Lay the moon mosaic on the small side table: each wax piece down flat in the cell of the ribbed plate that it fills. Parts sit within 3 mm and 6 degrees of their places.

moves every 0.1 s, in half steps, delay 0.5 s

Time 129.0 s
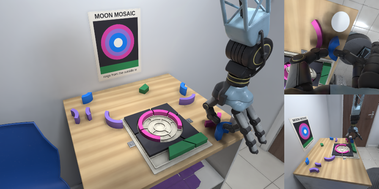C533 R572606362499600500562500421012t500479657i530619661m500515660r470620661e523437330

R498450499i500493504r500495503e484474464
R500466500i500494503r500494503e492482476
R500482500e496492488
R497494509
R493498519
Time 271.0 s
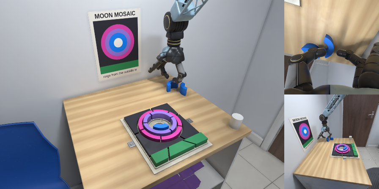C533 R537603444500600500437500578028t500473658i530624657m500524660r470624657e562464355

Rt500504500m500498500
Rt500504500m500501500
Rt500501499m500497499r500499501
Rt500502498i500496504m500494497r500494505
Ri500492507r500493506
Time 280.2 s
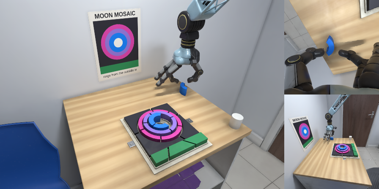C533 R550600433500600500400500493040t500467658i530624657m500531660r470624657e583458349

R498512499t500504500m500495500
R500508500t500504500m500495500
Rt500504500m500495500
R500502500t500504499m500495500
Rt500504499m500501500
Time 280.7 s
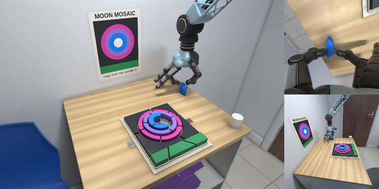C533 R550604433500600500400500493025t500473658i530624657m500522660r470624657e583460351

Rt500500499m500499500
R500500500t500501498i500498502m500496498r500498502
Rt500502498i500494505m500494497r500493506
Ri500493506m500495498r500493506
Ri500492506r500492506
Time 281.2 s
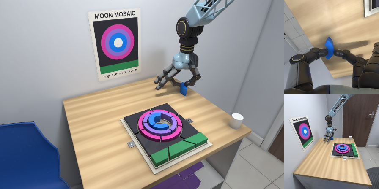C533 R550606433500600500400500493013t500478658i530624657m500515660r470624657e583462351

R500494500i500492506r500492506
R500486500i500492506r500492506
R500468500t500504499i500492505r500492505
R500452500i500492505m500495498r500493505
R501442498500502500500i500492505r500494503
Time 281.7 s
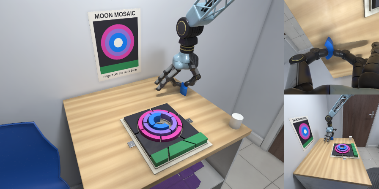C533 R550606433500600500400500493013t500478658i530620661m500514659r470619662e583462351

R499446497i500493504r500495503
R498462495500506500500
R495480490500514500500i500497502r500497502
R490492475499534502500
R485498460499552502500
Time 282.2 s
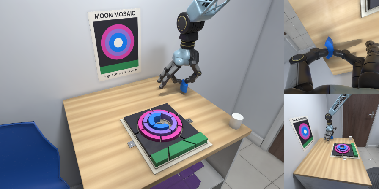C533 R550600433500600500400500493012t500478658i530608669m500514660r470607670e583458349

R479498447500570500500
R478498438500580500500
R475498435500586500500
R476498433500590500500
R472498432500592500500
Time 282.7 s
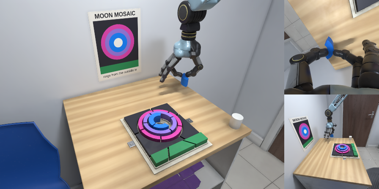C533 R549591430500600500400500506012t500478658i530601674m500514660r470602674e582451345

R472498427499594502500
R473498428499594502500
R473500428497594501500
R471500429497594501500
R472498427500594500500
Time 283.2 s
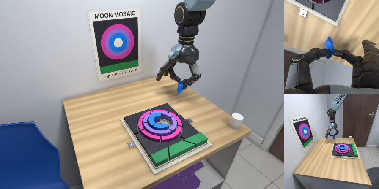C533 R543591415500600501430500571012t500478658i530600674m500514660r470601674e568438338

R473498428500594500500e439472462
R473500428500594500500e444476462
R474502433499592502500
R473502434499588502500
R478504445498574499500
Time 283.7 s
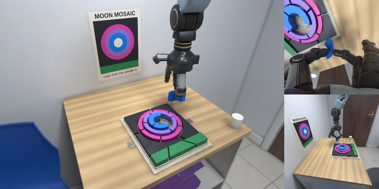C533 R536591396500600500510500600012t500478658i530600674m500514660r470601674e551428329

R484506456498556499500
R491506473500534500500
R497504486500518500500
hold
hold
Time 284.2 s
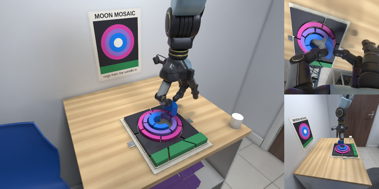C533 R530592379500600501577500564012t500478658i530600674m500514660r470601674e536422319

R500500500
hold
hold
hold
hold
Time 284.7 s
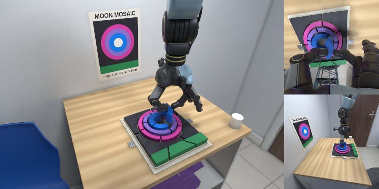C533 R527593371500600500595500531012t500478658i530600674m500514660r470601674e530421316

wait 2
R500504500497500501500
R500512500
R499520502496500500500
R499526502496500500500
R499528502
R502528501
R500522500
R501516498
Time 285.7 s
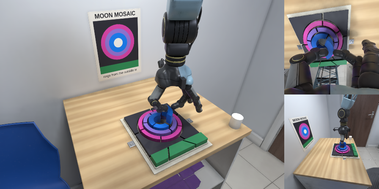C533 R527594371500600499595501531012t500478658i530600674m500514660r470601674e530422317

R500512500
R500508500
R500508500
R500506500
R500504500
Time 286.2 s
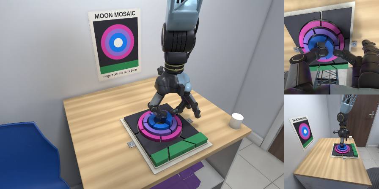C533 R526601371500600497595501531012t500478658i530600674m500514660r470601674e529427323

R500502500
hold
hold
hold
Rt500502499m500498499
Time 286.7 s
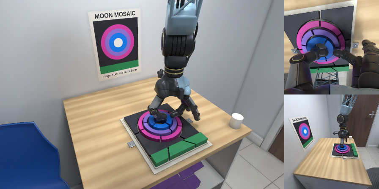C533 R527604371499600497595501531012t500478658i530600674m500514660r470601674e529429324

Rt500500501m500499500
Rt500499500m500501500
R500498500
R500496500t500498500m500502500
R501492498t500497500i500508495m500505500r500508495
R503484499t500494499i500516490m500509500r500515491
R506478500t500492499i500516489m500511500r500518488
R523480502t500490501i500515489m500512500r500512491
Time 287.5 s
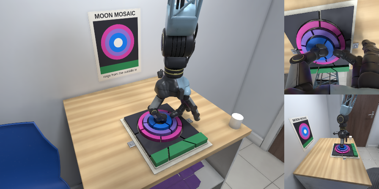C533 R527604371499600497595502531012t500478659i530600674m500514660r470601674e529429325

R544490502t500489502i500510492m500511500r500506495
R574496502m500509500r500505496
R597498502t500496499i500503497m500505500
R614498502503500499500i500502498r500505496
R623500501r500503497
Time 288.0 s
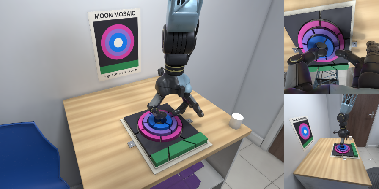C533 R527601371499600497595502531023t500474658i530611668m500521660r470612667e530427323

R628500501503500499500r500502498
R630500501r500503497
R625500502
R615500500503502499500
R596500501
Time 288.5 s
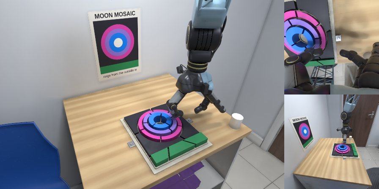C533 R547599371500600498595501531048t500463658i530623658m500534660r470622659e543425324

R573500499
R543500499
R522500499
hold
hold
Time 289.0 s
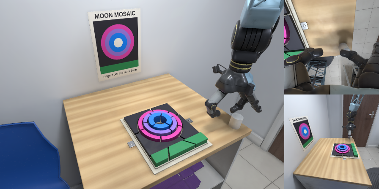C533 R580599372500600499595501531048t500463658i530624657m500534660r470622659e564425326

hold
hold
hold
hold
hold
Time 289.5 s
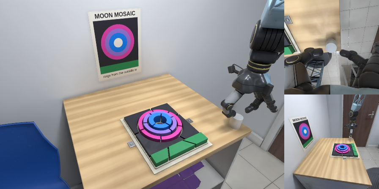C533 R590599372500600500595500531048t500463658i530624657m500534660r470622659e571425326

R500504500t500503500m500496500r500503497e510502502
R497510501499500502500t500504500m500495500
R499516502t500504500m500495500
R497518501t500503500m500495500r500503497
R498516499t500505500m500495500
R500510500t500505500m500495500
Rt500505500m500495500
Rm500501500
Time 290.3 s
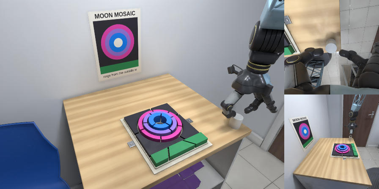C533 R590600372500600500595500530043t500465658i530624657m500532660r470622660e573426326

Rt500500499i500499501m500497499r500503497
Rt500501498i500495504m500494497r500499500
Ri500493506m500494498r500497502
Rt500503499i500492506r500496503
Rt500504499i500492506m500495499r500498502
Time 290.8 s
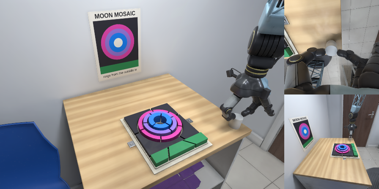C533 R590603372499600500595501531032t500470658i530624657m500526660r470621660e574428328

R500496500i500492506m500494499r500498501
R500488500i500492505r500498501
R500468500i500492505m500494498r500496502
R501446498i500492505r500493504
R499432497i500492505r500492505
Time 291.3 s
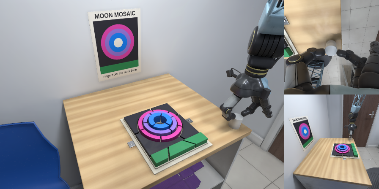C533 R590604372499600500595501531032t500470658i530617663m500524659r470612667e574428328

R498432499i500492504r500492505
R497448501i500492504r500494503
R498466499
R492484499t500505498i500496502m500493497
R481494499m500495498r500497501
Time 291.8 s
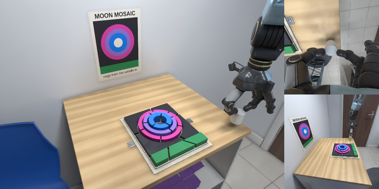C533 R590595372499600500595501530031t500470658i530605671m500524660r470606671e572424324

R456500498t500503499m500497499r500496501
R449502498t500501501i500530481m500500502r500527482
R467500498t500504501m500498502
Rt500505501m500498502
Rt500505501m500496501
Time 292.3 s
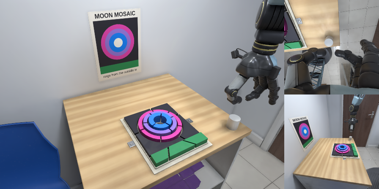C533 R589585372499600500595501531022t500473657i530595676m500519658r470599675e569417316

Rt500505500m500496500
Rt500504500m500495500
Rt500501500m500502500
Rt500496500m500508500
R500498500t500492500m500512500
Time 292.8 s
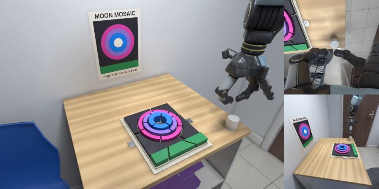C533 R581585371500600500595501531015t500478658i530624658m500516660r470624658e564416315

Rt500489500m500512500
R500498500t500488501m500512500
R500496500t500488500m500512500
Rm500508500
R500494500t500495500
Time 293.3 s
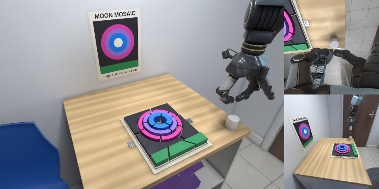C533 R581585371499600500595501531015t500480658i530624657m500517660r470624657e564416315

Rt500498500
R500496500
hold
R500498500
hold
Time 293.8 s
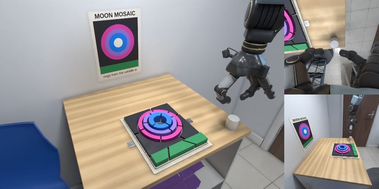C533 R581585371499600500595501531044t500465658i530625657m500533660r470624657e564416315

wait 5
R503504497
R508514496
R515534495
R520550492501500498500
R516558491
R510556495
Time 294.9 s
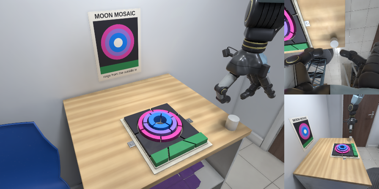C533 R581584371499600500595501531048t500463658i530625657m500534660r470624657e564415314

R505540498
R503522499
R501508498
hold
hold
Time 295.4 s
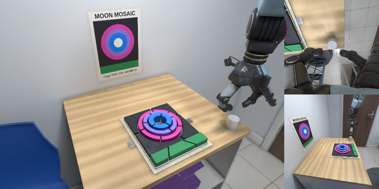C533 R585593370500600500595500530048t500463658i530625657m500534660r470624657e567420321

hold
hold
hold
hold
R500504500t500503500m500497500
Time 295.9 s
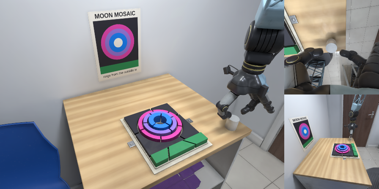C533 R586599369500600500595500531048t500463658i530625657m500534660r470624657e569424325

R499510502499500502500t500504500m500495500
R499516502t500504500m500495500
R499518502t500503500m500495500
R500514500t500506500m500495500
R500510500m500495500
Rm500495500
Rt500503500m500499500
Rt500500499i500499501m500498499r500499500
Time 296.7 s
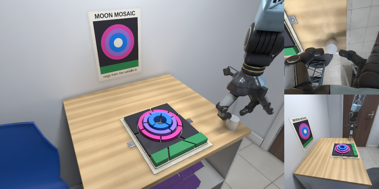C533 R586601370499600499595501530041t500466658i530625657m500530660r470624657e570426326

Rt500501498i500496504m500495498r500496503
Ri500493506r500494505
Rt500503499i500492507m500495499r500495504
Rt500504498i500493506m500494498r500497503
R500496500i500494504r500497502
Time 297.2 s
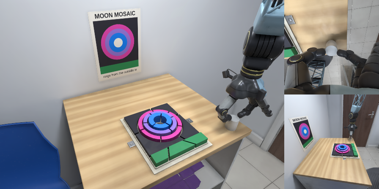C533 R585603370499600500595501530032t500471659i530625657m500526660r470624657e570427328

R500488500t500505498i500494504r500497502
R500466500i500497502r500495503
R500448500i500501500r500494504
R498434499r500494504
R498432499r500495503
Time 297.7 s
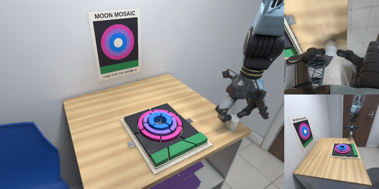C533 R585603370499600500595501530031t500470658i530615665m500524660r470613667e570427328

R501446498i500499501
R498466499i500497502
R491484501r500498501
R477494500i500499500r500498501
R451500499
